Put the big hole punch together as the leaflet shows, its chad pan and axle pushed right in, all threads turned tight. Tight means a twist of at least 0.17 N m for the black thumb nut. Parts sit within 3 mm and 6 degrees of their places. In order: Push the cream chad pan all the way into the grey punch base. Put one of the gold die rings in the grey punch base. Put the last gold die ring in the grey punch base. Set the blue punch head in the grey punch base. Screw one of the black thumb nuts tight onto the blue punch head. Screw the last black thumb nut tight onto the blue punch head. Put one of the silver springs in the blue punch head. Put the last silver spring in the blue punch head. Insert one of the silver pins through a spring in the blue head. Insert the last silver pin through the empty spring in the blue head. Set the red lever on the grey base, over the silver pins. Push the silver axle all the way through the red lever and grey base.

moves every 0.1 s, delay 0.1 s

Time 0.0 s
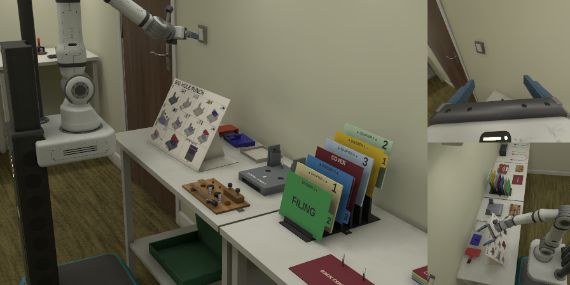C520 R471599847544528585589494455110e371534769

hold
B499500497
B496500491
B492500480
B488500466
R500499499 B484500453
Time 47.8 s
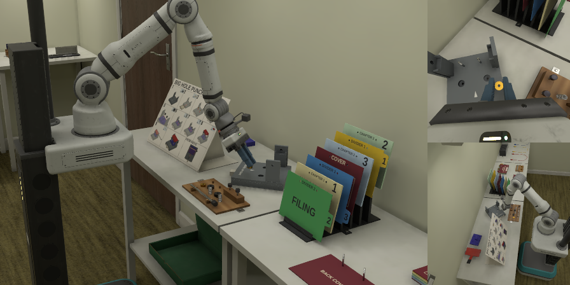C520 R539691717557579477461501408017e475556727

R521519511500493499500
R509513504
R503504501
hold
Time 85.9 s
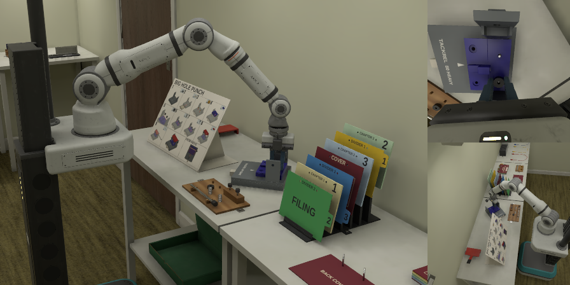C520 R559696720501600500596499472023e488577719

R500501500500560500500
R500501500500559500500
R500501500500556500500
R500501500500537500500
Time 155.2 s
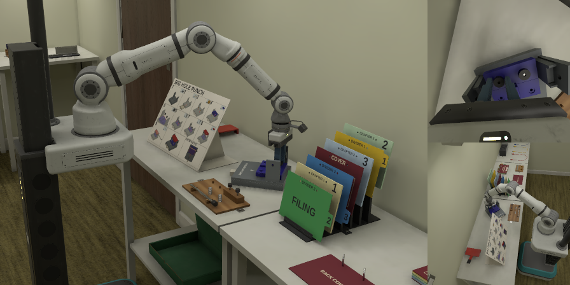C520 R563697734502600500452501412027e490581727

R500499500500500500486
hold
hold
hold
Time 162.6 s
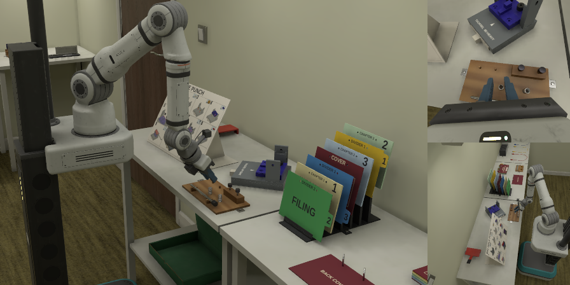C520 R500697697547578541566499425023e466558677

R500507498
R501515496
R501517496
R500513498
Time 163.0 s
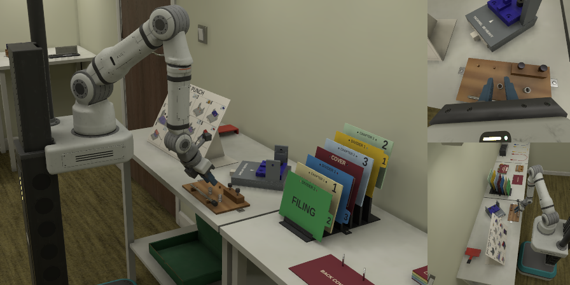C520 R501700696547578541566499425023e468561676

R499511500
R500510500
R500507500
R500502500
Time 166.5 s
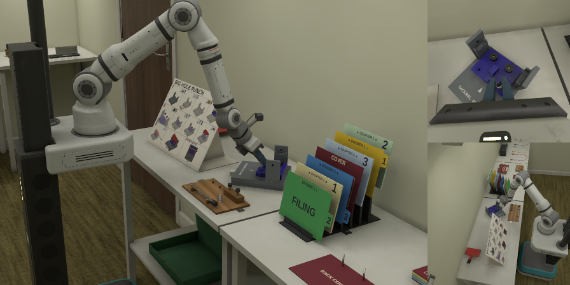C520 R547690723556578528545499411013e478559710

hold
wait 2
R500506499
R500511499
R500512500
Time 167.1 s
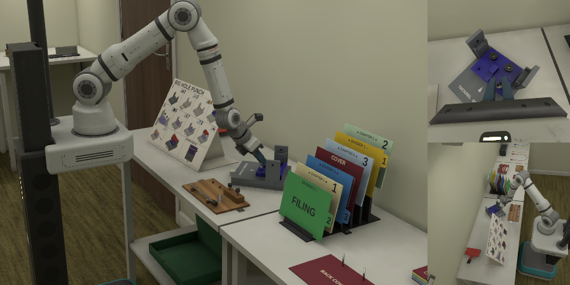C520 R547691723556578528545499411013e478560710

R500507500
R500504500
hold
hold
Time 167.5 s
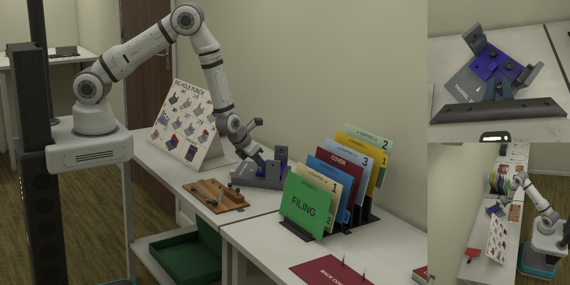C520 R547694723556578528545499411013e480563709

hold
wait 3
R500501500500500501510
R500501500500500501507
hold
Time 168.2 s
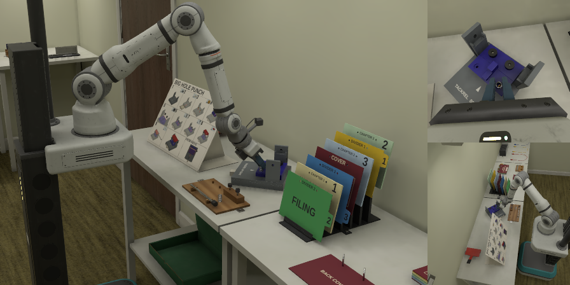C520 R547695723556578528545500411019e480563709

hold
R500499500
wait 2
R498487497500500499500
R494477493499499498500
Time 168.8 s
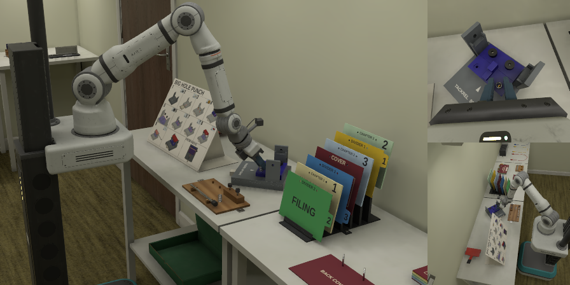C520 R547695723556578528545500411020e480563709

R483477481499498498500
R471487469500498499500
R465494461500498499500
R464497460500499498503
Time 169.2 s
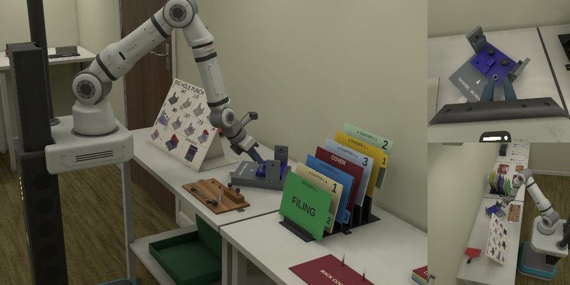C520 R539687714557577529547498412020e472555701

R464499461501500498500
R464501461
R465503460501501499500
R465505461501502498500
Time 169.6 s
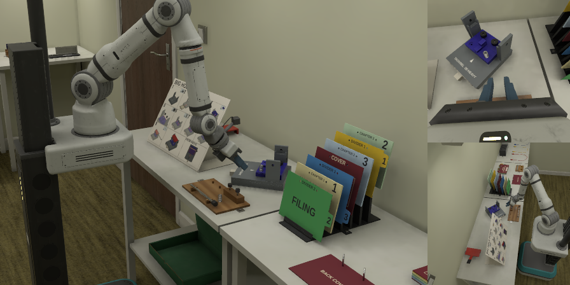C520 R525687700558576529548498412023e468553691

R467511463502503498500
R470516466502503498500
R480521477502501499500
R490521489
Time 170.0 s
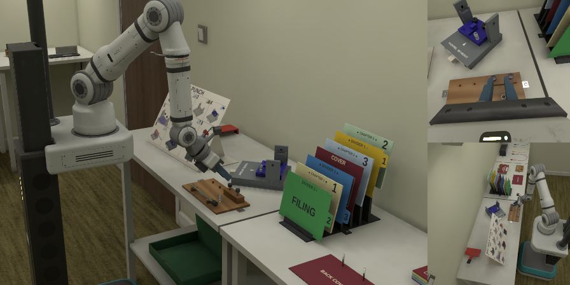C520 R512691684561573529545498411023e463556675

R497515498501499500500
hold
R499500500500500500500
R500499500
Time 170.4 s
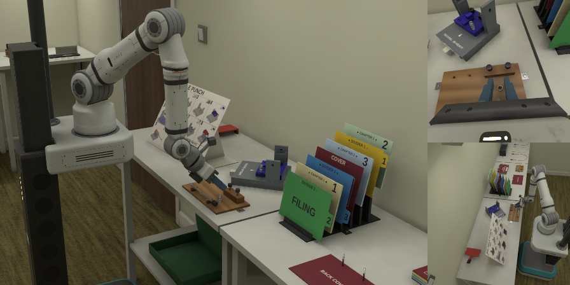C520 R509697682562572531545499411023e464562669

hold
hold
hold
R500508499
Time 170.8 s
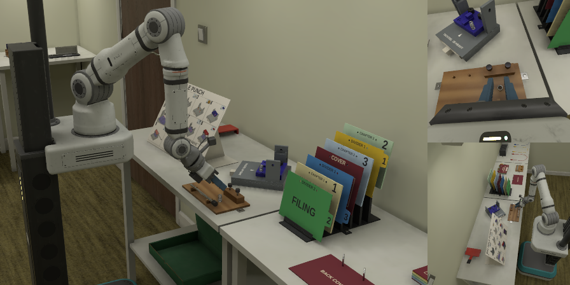C520 R509697682562573530545499411023e464562670

R500515499
R499517499
R499513499
R500511499
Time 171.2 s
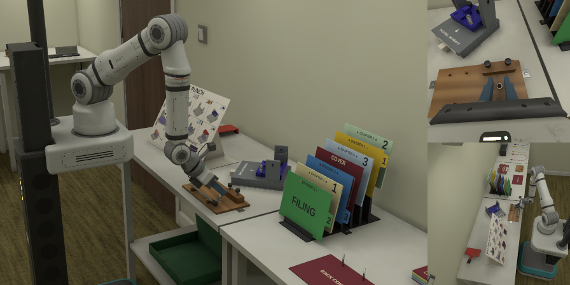C520 R509702681562573531545499411023e467568667

R500510500
R500506500
hold
R500500500
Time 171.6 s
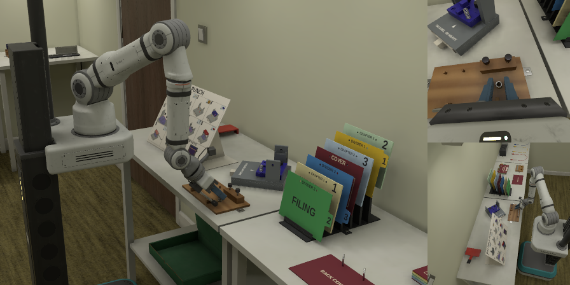C520 R509705681562573530545499411023e468570666

R500500500500500500486
hold
hold
hold
hold
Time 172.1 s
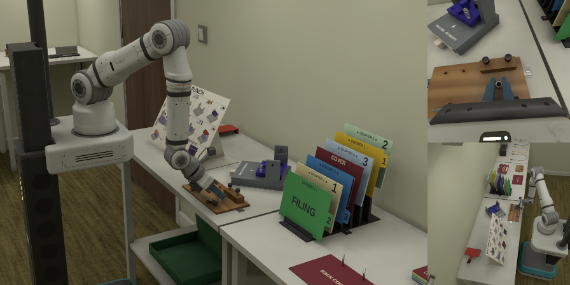C520 R509705681562573530545499411012e468570666

hold
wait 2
R500489500
R501477502
R506465509
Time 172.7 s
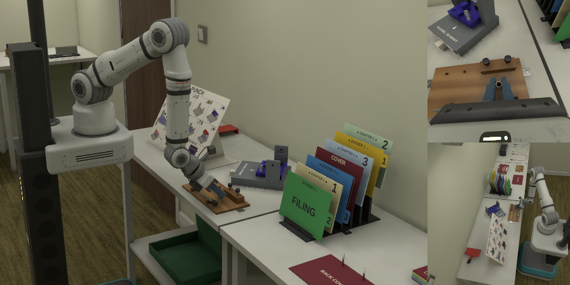C520 R509703681562573530545499411012e468569667

R513462518
R521466529
R526475537
R529484542
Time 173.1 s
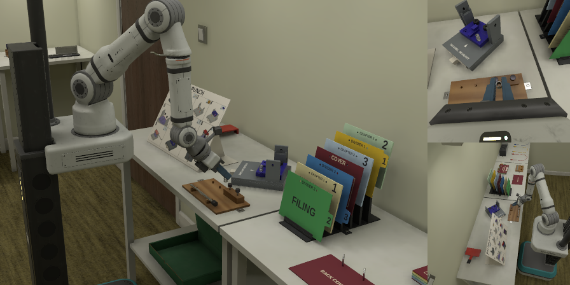C520 R515689690562573530545499411012e464556678

R531490544
R532495545
R532498545
R531501545
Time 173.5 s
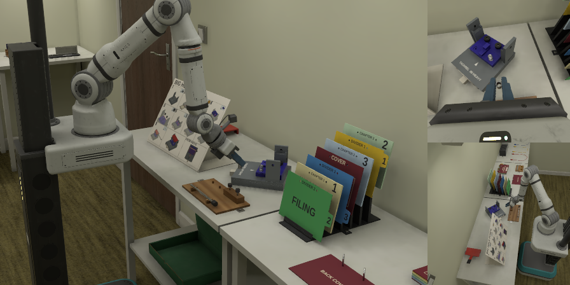C520 R528685708562573530545499411012e469553694

R531502545
R531502545
R531503544
R530503543
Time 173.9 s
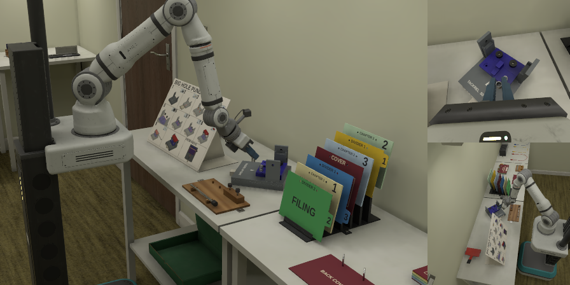C520 R541686726562572531545500411012e474555709

R528505541
R521509531
R513512519
R506509507
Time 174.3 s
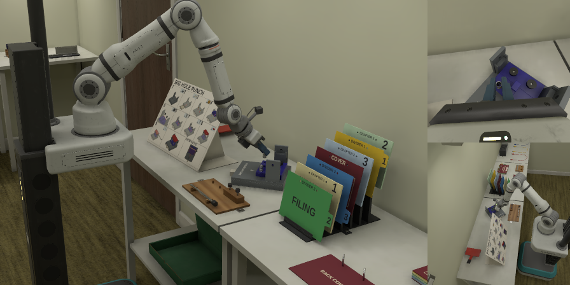C520 R551689741562573531545500411012e479560720

R502503502
hold
hold
hold
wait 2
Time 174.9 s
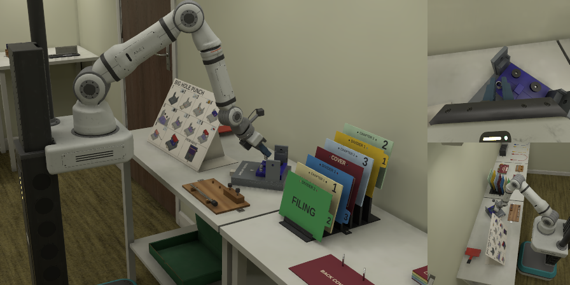C520 R552690742562572531545500411012e480563722

R500505500
R500511500
R500512500
R500508500
R500503500
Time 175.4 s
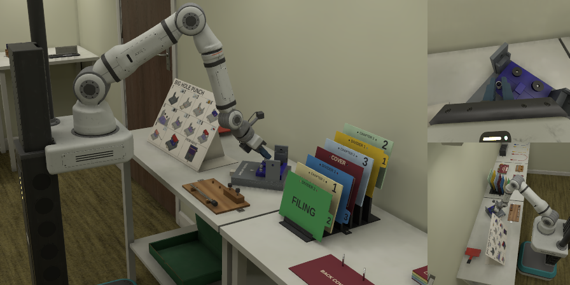C520 R552693742562572531545500411012e482565722

hold
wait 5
R500500499500500500510
R500500499500500500508
R500500500
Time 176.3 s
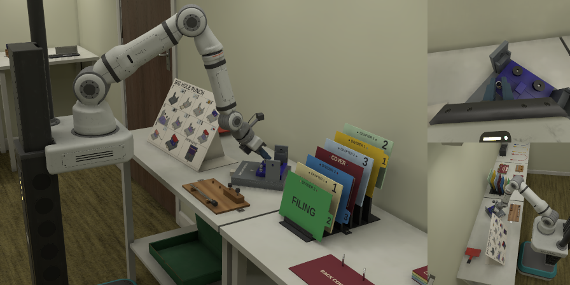C520 R553694742562572531545500411012e482566722

hold
hold
hold
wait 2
R498486496
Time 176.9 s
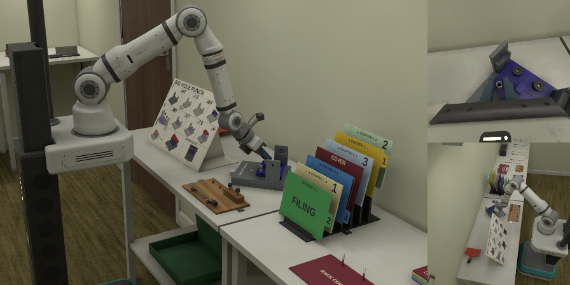C520 R553694742562572531545500411020e482566722

R494475491
R483473477
R472483464500500500503
R468491454
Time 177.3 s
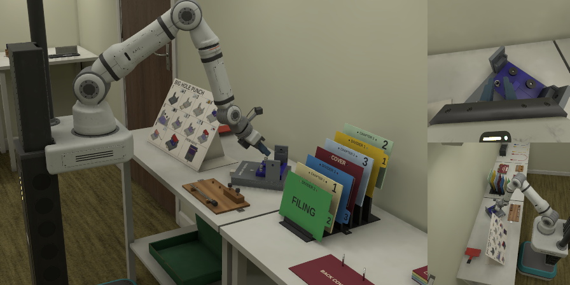C520 R549687738562572531545499411020e478559719

R467495453500500500503
R466498454
R467499454
R467501453
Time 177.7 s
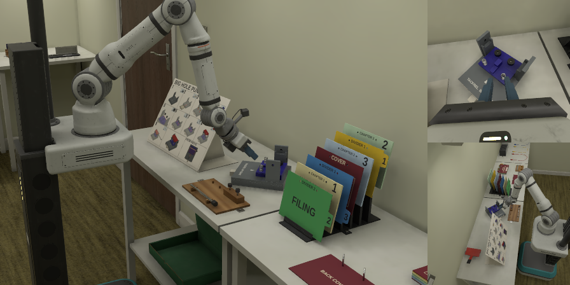C520 R536684719562572531545499411024e473554706

R467502453
R467506455
R470510458
R478515470
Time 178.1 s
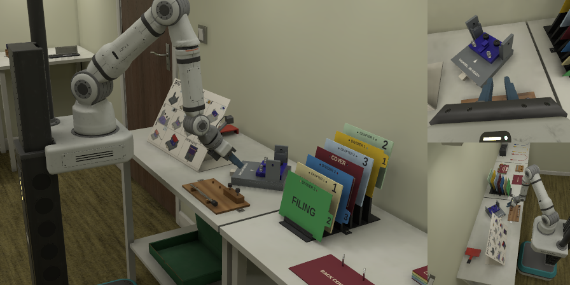C520 R520686698562572531545499411024e466554686

R487518483
R495514494
hold
hold
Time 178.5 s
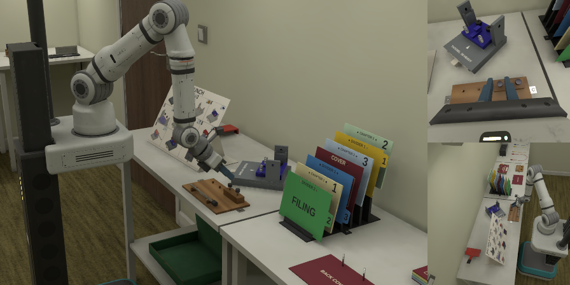C520 R516692692562572531545499411024e467558680

hold
hold
hold
hold
R500508500
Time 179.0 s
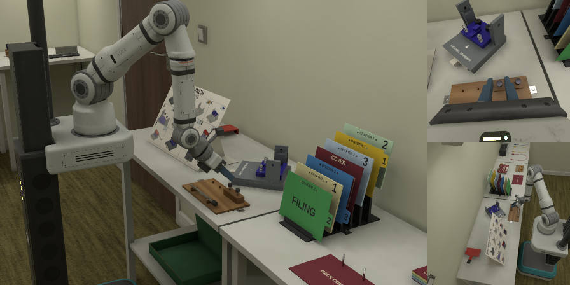C520 R516692692562573530545499411024e467558680

R500516500
R500518500
R500513500
R499510500
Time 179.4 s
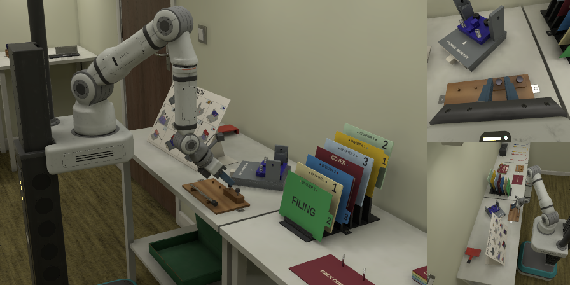C520 R516697692562573530545499411024e470562679

R500509500
R500507500
hold
hold
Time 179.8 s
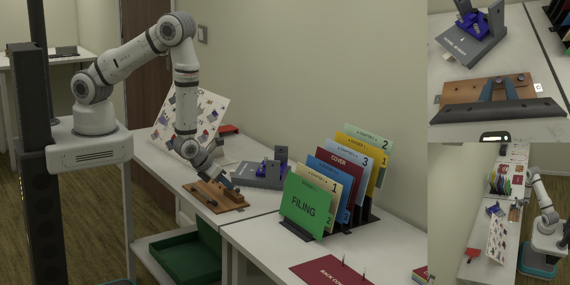C520 R516701692562573530545499411024e472566677

R500499500500500500485
hold
hold
hold
hold
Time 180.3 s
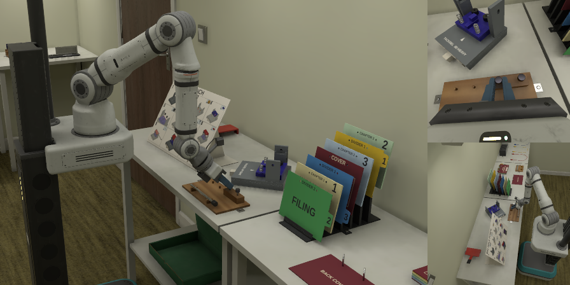C520 R516701692562573530545499411015e472566678

hold
R500500500500500500495
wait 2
R500491500
R500481500
R501473500
R502471503
